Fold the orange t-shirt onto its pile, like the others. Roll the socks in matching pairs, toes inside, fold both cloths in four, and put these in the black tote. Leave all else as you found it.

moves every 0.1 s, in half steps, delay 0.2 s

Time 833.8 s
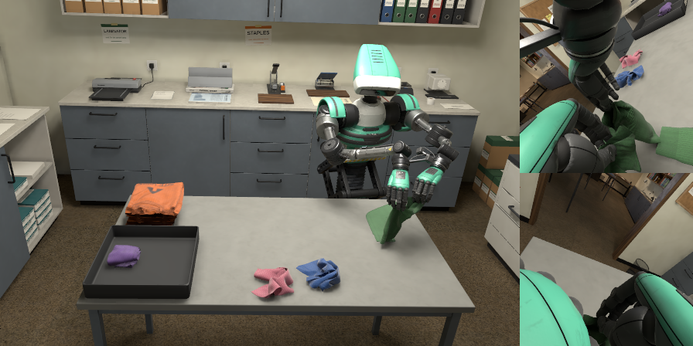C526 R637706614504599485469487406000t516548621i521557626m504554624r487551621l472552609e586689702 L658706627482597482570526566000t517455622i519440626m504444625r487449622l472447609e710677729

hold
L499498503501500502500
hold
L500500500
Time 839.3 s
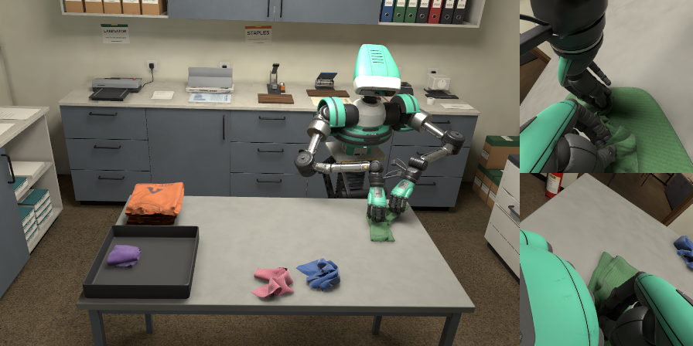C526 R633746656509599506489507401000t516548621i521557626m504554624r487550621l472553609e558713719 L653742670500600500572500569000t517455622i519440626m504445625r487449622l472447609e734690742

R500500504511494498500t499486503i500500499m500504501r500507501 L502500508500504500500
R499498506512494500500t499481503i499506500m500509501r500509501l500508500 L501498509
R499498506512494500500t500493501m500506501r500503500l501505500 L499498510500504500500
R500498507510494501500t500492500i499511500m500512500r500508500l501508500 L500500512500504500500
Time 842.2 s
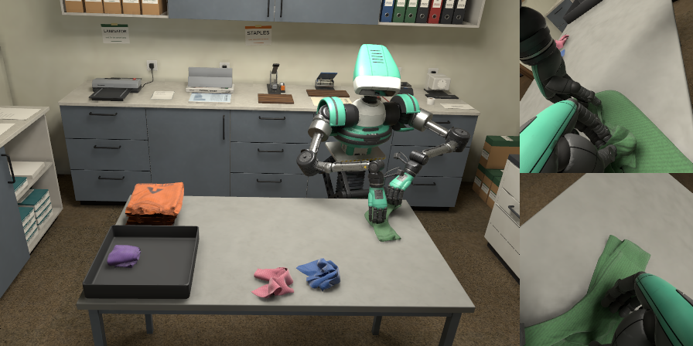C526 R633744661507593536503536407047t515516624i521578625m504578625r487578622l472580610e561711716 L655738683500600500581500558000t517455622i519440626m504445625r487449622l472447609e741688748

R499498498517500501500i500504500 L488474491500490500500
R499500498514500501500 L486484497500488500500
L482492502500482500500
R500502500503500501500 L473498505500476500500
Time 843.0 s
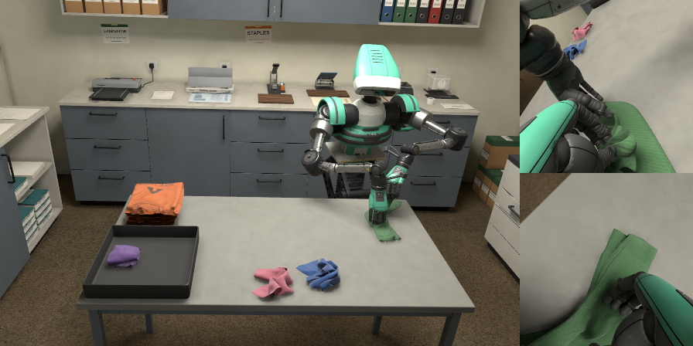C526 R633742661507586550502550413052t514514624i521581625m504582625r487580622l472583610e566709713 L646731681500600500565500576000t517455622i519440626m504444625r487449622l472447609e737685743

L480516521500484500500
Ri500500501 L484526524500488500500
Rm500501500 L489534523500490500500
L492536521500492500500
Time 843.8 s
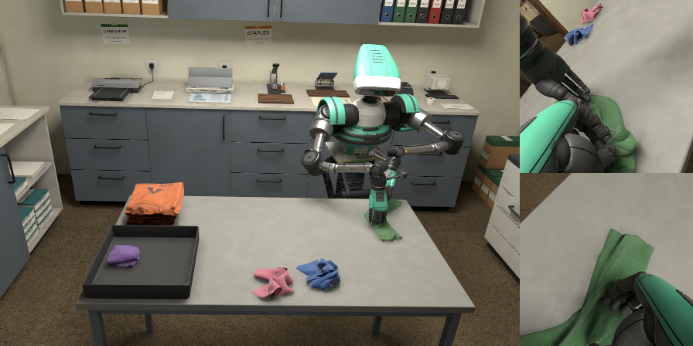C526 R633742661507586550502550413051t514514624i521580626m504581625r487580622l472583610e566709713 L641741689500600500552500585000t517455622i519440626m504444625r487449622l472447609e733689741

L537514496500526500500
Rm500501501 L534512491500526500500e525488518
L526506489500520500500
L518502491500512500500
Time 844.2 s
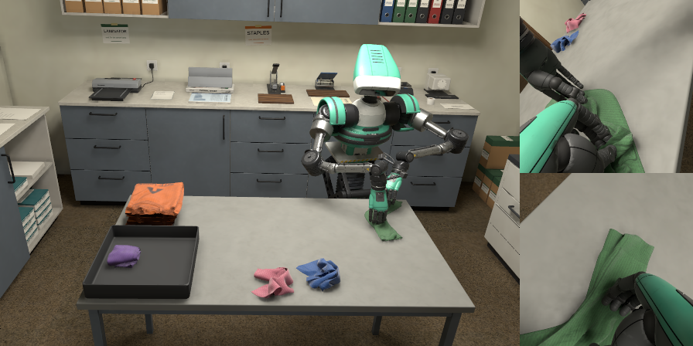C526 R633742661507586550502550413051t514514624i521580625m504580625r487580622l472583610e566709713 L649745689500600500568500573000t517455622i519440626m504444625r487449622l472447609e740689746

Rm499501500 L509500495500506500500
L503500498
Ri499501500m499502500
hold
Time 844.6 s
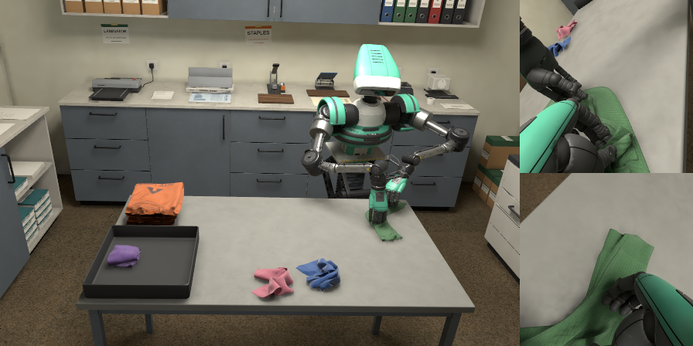C526 R633742661507586550502550413051t514514624i521580625m504580625r487580622l472583610e566709713 L651745687500600500572500569000t517455622i519440626m504444625r487449622l472447609e741688747

L501500502500500500500t501481491i501519493m500507497
Ri500501501 L502504503500504500500t500486494i501516495m500505498
L504506502500508500500t500489495i501514495m500504498
Rm500502500 L505506504499504503500t499494498i501511497m501503499r500498500l500498500
L506502506498502504500t498503501i501505498m501499500r500494500l500494500
L506502506497500502500t497511502i500499499m500495500r500490500l500492500
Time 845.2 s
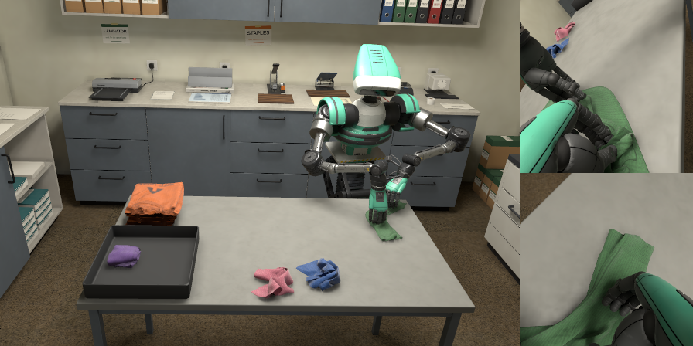C526 R633743661507586550502550413051t514514624i521580626m504580625r487580622l472583610e566709713 L652746688500600500575500566000t518456622i520440626m503444625r487449622l472447609e742688748

Ri501502500m500503501 L506502506497500502500t497509502i500500499m500497500r500493500
L504502507t498513501i500494499m500493499r500492500l500493500
L505500504499500503500t499508501i500497500m500497500r500497500l500496500
L505500504t499511500i500494500m500494500r500494500l500493500
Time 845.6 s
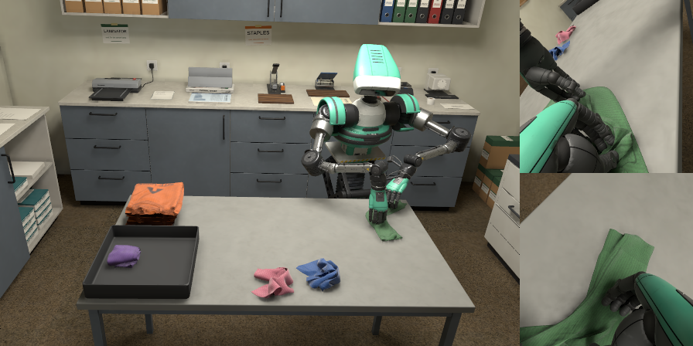C526 R633743661507586550502550413051t514514624i521580626m504580625r487580622l472583610e566709713 L653746689498600498575503566009t516464624i521441625m504440625r487441622l472440609e744689750

L505500504498500501500i500497500m500498500r500497500l500496500
L505500504498500501500t500510499i500494500m500495500r500494500l500494500
Ri500502499 L505502504i500497500m500497500r500497500
L505500504t501509499i500494500m500494500r500494500l500494500
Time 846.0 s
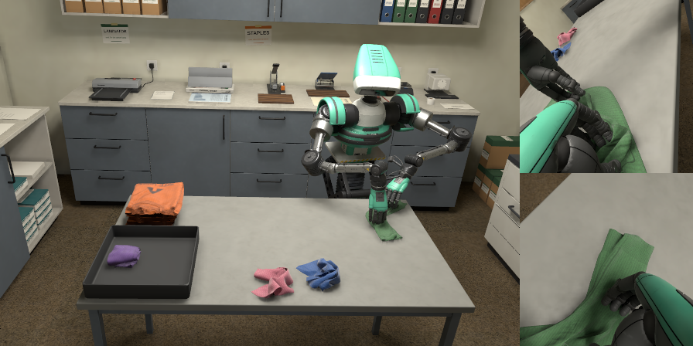C526 R633742661507586550502550413051t514514624i521580626m504580625r487580622l472583610e566709713 L654746690496600497575505566026t514476624i521435625m504434625r487434622l472432609e745689752

Rm500502500 L505500504r500495500l500495500
L505500504t500507500i500494500m500494500r500494500l500494500
L505500504502500499500t500506500i500495500m500495500r500495500l500495500
L505500504t500506501i500495500m500495500r500495500l500495500
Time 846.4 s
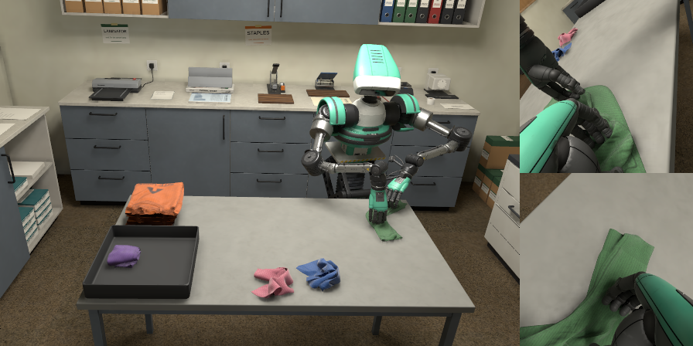C526 R633743661507586550502550413052t514514624i521581625m504580625r487580622l472583610e566709713 L655747691496600497575505566040t515484623i521429625m504429625r487428622l472426609e746689753

L505500504t501505501i500495500m500496500r500495500l500495500
Ri500501501 L505500504t501505500i500495500m500495500r500495500l500495500
L505500504t501504500i500495500m500496500r500495500l501496500
L505500504t500505500i500495500m500495500r500495500l501496500
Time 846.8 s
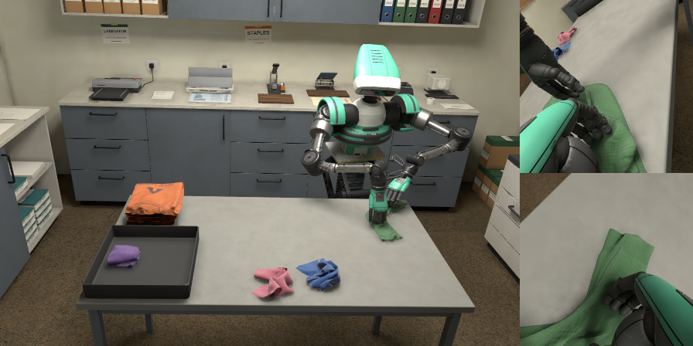C526 R633743661507586550502550413052t514514624i521581625m504580625r487580622l472583610e566709713 L656747692497600497575504566052t515490624i521423625m504422625r487422622l472420609e747689753

Ri500501500 L505500504502500499500t500505500i500496500m500496500r500496500l500496500
L505500504t500506500i500496500m500495500r500496500l501498500
L505500504i500497500r500497500l500497500
Rm500503501 L505500504t500505500i500496500m500496500r500496500l500497500
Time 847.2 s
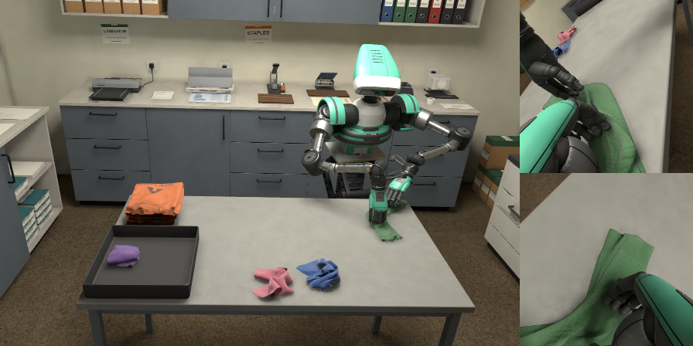C526 R633742661507586550502550413051t514514624i521580625m504580625r487580622l472583610e566709713 L657747693497600498575504566064t515495624i521416625m504416625r487416622l472413609e748689754

L505500504
Lt500502500l500499500
Lt499500500
Lt499498500
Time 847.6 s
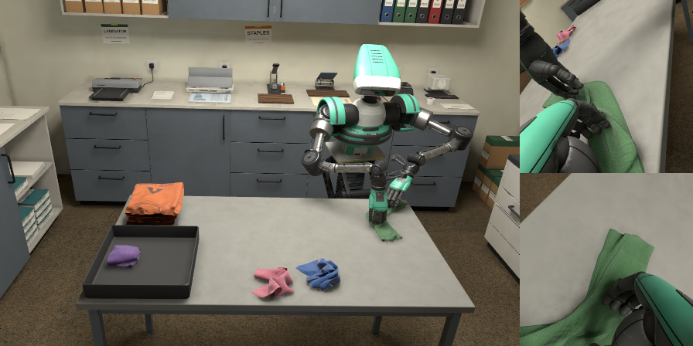C526 R633742661507586550502550413052t514514624i521581625m504580625r487580622l472583610e566709713 L658747693497600498575504566073t515499624i521412625m504412625r487411622l473411609e749689755

Ri499500500 Ll500499500
Lt500497500
Lt500497500
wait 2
Ri501500500
Rm499502500
Rt501501500m500501500r500498500l500498500 L499498498t500498500m500501500
R500504500497500499500t501505500i500497500m500499500r500495500l500494500 L498496497504500495500
R499504498496500500500t500503500m500497500r500497500l500499500 L499496494508500490500t500497500i500502500r500503500l500501500
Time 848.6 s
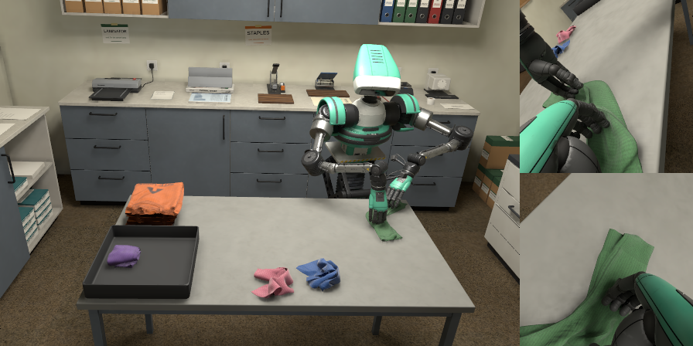C526 R633743661507586550502550413051t515514624i521580625m504580625r487580622l472583610e566709713 L658747693497600498575504566069t515496624i521412625m504411625r487411622l473410609e749689755

R501506497493500500500t500505500i500497500m500499500r500496500l500496500 L498494492512500485500t500499500m500501500r500501500
R501506497490500499500t501512498i500494499m500497499r500496500l500496500 L498494492515500482500t500497500i500504500m500503500r500502500l500501500
R500504500490500499500t500501500i500499500m500500501r500498500l500497500 L498496492514500484500t500493501m500502500r500506500l499503499
R501504502492500498500t500506499i500496500m500498500r500496500l500495500 L498498492510500489500t501484499i499508500m500504499e477484474
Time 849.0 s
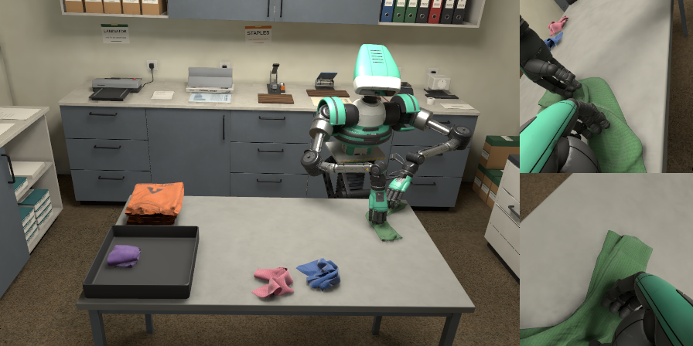C526 R633744660507589545502545411039t515521624i521575625m504576624r487575622l472577610e565709714 L658745692507600506574491566065t515493624i521414625m504413625r487413622l474415610e744686750

R499502503493500500500t499494501i500501501m500501501r500502500l500502500 L496498493506500491500t501475497i499513499m500507499r500506500l499503499
R499502503493500500500i500502501 L494500494505500492500t502471494i499516499m500510499r500505500l500503499
R499502503493500500500t500495501 L492500495504500495500t501482496i500512498m500510499r500507500l500507500
Ri500503500m500502501 L494500499503500498500t500495500i500507500m500508500r500510500l500509500
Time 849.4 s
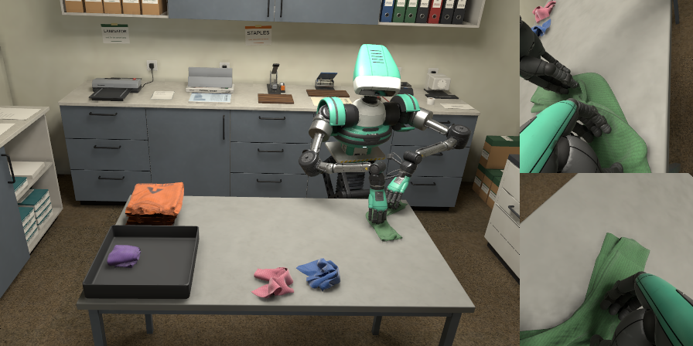C526 R633744660508592539502539408038t515520624i521573625m504574625r487574622l472577610e563710715 L658745691514598512573481565030t516468622i520427624m504421624r487420622l472418609e740683745

L499500498502500499500t498521504i501492501m500500501r500501500l500501500
R500502500500500500500i500503500m500502501 Lt498526504i501487501m500493501r500494499l500494500
Li500488501
Rm499503501 Lt500509501l500495500
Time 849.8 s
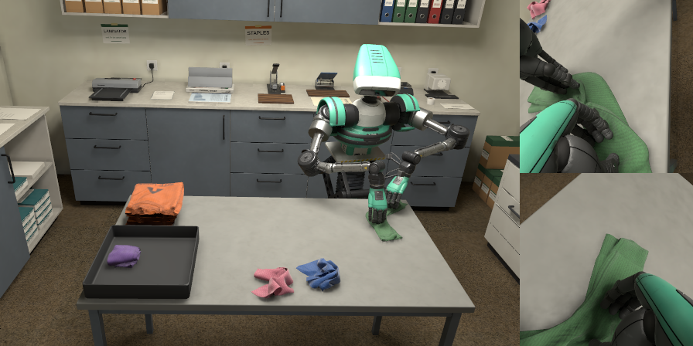C526 R633744660508592538502538407041t515518625i521574625m504574625r487575622l472578610e562710715 L657745691515598514573479565030t515472623i521428625m504426625r487426622l472424609e739683744

hold
hold
R500500500
Rm500503501 Li501500500
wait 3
Li500499500
R499504498 L499502498
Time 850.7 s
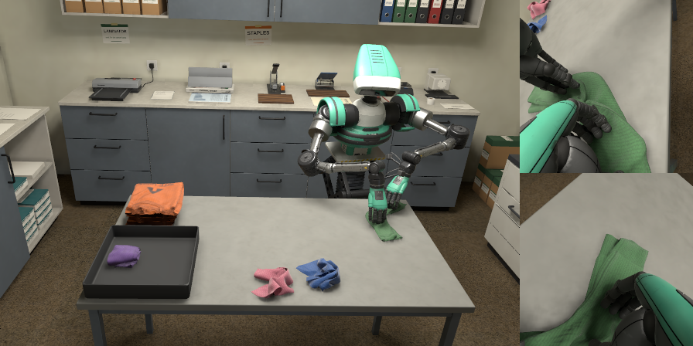C526 R633744660508592537502537407042t515518625i521576625m504575626r487575622l472578610e562710715 L657745691515598514573479565052t515487625i521420625m504420625r487420621l472417609e739683744

L499504498
hold
R497504499500498500500 L497502499i499499500
Rm500503500 L496502500502498499500
R497504499 L496502500
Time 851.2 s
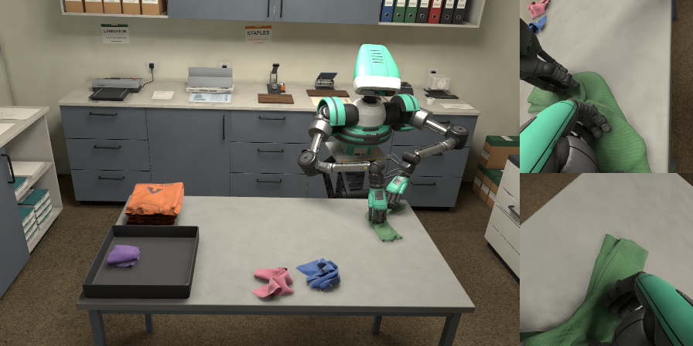C526 R633744660508592537503537407042t515518625i521575625m504575625r487575622l472578610e562710715 L657746691515598514573480565052t515487625i521420625m504420625r487420621l472417609e739684744

R497504499 L497502502
Rm500503501 L498502501m501499501
L500502500500500500500
Rm500503501 L500502500i501498500
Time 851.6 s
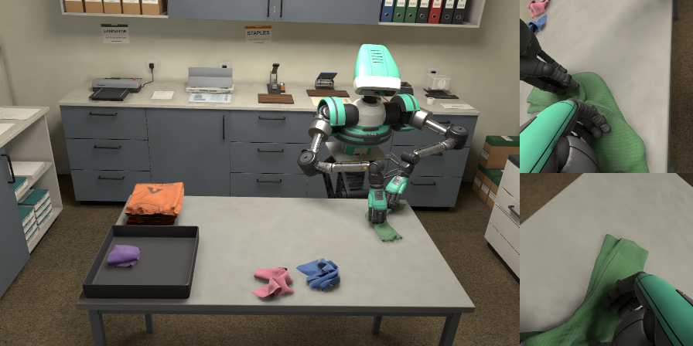C526 R632744660508593537503537407042t515518625i521575625m504575625r487575622l472578610e561711715 L656746691515598514573479566052t515487625i520420625m504420625r487420621l472417609e738684743

R497504499
Ri501501500
Lm500499500
hold
R494504501500498500500i500501500 L492502502500498500500
R489504502500494500500 L484502505500494500500
R484504500498492501500 L476502507502492499500m499499501
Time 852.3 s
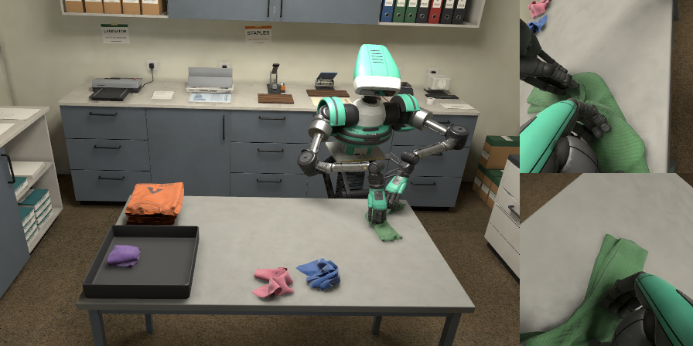C526 R632744660507593537504537407042t515518625i522575625m504575625r487575622l472578610e561711715 L656746691515598514572480566052t515487625i521420625m504420625r487420621l472417609e738684743

R479504501497490499500 L470502509502490499500i500498501
R476504503497490499500i499501501 L466502509502490499500
R476504503497490499500 L466504509500490500500m500499500
R478504502497488499500 L466504509500490500500
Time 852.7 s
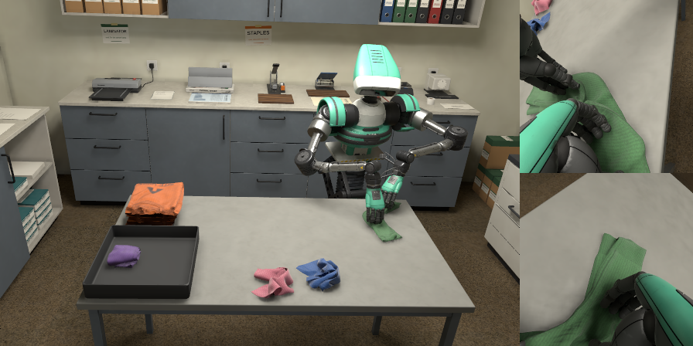C526 R629744660505593535510535407042t515518625i522575625m504575625r487575622l472578610e558710717 L651745692514598515568479570052t515487625i521419626m504420626r487420621l472417609e735684742

R478504502498488501500i500501500 L467504511502488499500
R477504505498490501500 L467504511502488499500
R477504505497490499500 L464504510502490499500
R477504505497490499500m499502502 L464504510502490499500i500498500
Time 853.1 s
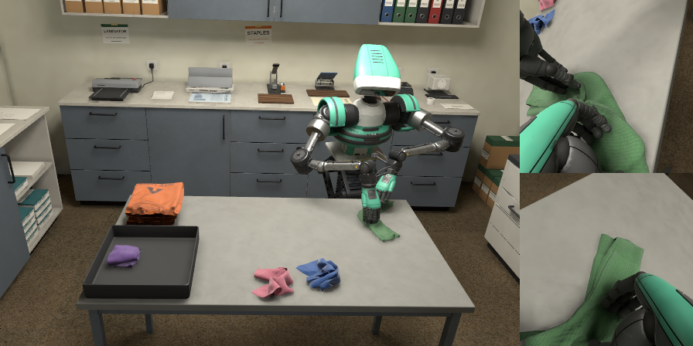C526 R624744661502594533517532407042t515518625i521575626m504576625r487575622l472578610e553710719 L643745694513598516562480576052t515487625i521420626m504420626r487420621l472417609e731685739

R479504504499488498500 L464504510502490499500e472498484
R478506502500488500500i500500499m499502501 L467504511500488500500i500498499m501499500e472496484
R477506505498490501500 L466504509500488500500i501498499
R477506505497490499500 L466504509502490499500
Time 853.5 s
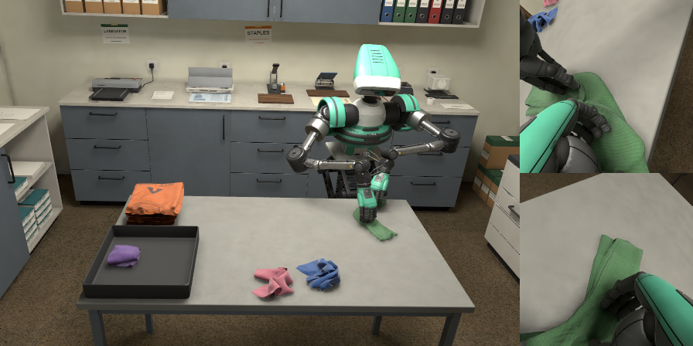C526 R620744662501595531525530408042t515518625i521576626m504575626r487575622l472578610e549709722 L636745696512598517556479580052t515487625i521420626m504420625r487420621l472417609e725685736

R479504504499490498500 L466502509502490499500m500499500
R482504504500490500500 L472502508502492499500
R486504504500494500500 L482502504500494500500
Ri500499501 L490502504500496500500
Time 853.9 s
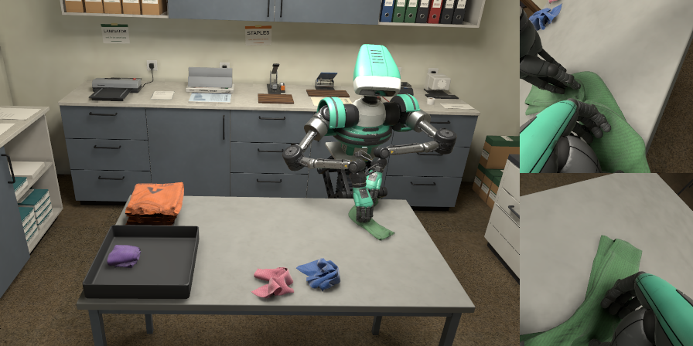C526 R615745663499596529533527410042t515518625i521576625m504575626r487575622l472578610e543708724 L628746699511598518549479585052t515487625i521419625m504420625r487420621l472417609e718685732

R498504501500498500500 Li500499501
hold
Rm500502501 Li500500501
hold
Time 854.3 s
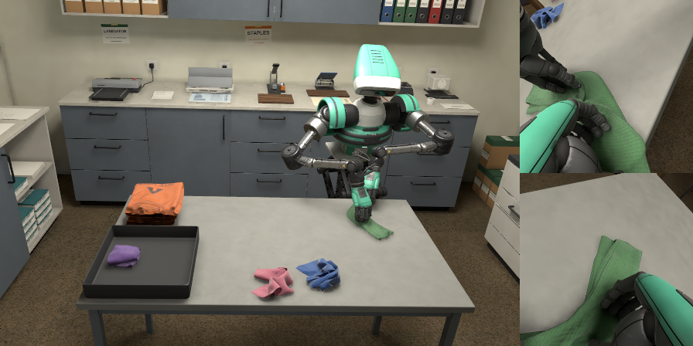C526 R614745663498596528534527410042t515518625i521575626m504575626r487575622l472578610e543708725 L627746699510598518547480586052t515487625i521419625m504419625r487420621l472417609e717686732

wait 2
R498504501
hold
Rm501503500
Ri500500499 Lm500500501
R500504504 L502504503
R503504505 L503504505
R504504507m500502501 L504504507i500500499
R505502509 L505504509
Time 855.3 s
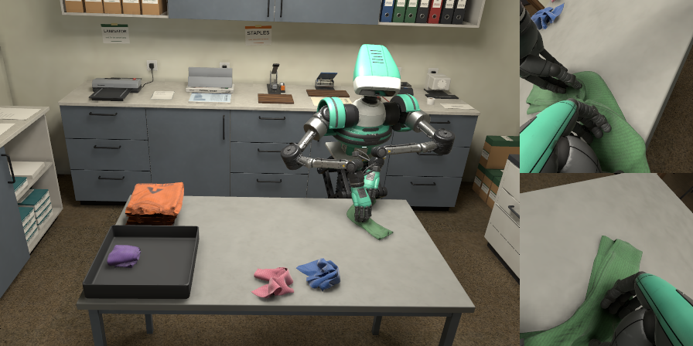C526 R614745663498596528534527410042t515518625i521575625m505576625r487576622l472578610e542708725 L627745699510598517548480586052t515487625i521419626m504419626r487420621l472417609e717686732

R505502509m499502501 L507504507
R504504507i500500501 L506502506m499500500
hold
Rm500501501
